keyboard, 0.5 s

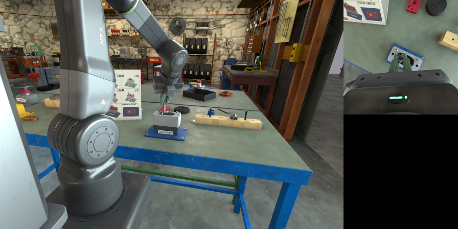R -27 214 714, -16 87 46, 95 0 32, 11. Base. Camera 367, 1 36 93, 100 -2 0

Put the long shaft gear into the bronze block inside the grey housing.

> f20 x11
